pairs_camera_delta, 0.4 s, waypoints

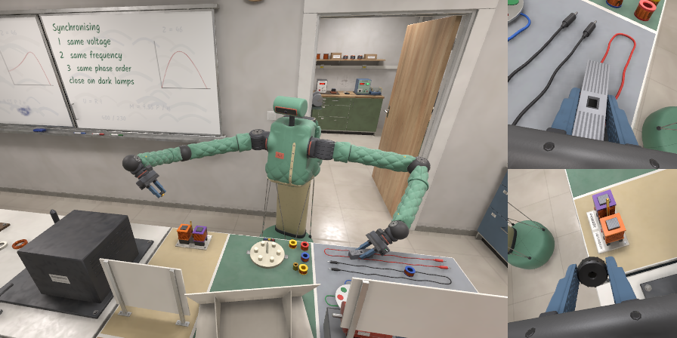R -486 127 1283, 63 75 20, -24 44 -87, 35. L 523 415 1205, -78 60 19, -13 -44 89, 32. Base. Camera 933, -1 -89 -45

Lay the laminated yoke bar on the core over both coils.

R: position x=+0 y=+0 z=+0 grip=-35 | L: position x=+0 y=-8 z=-4 rotation rx=+0.1 ry=+0.0 rz=+0.0 grip=-32 | base forward=+0 left=+0 turn_left=+0.0
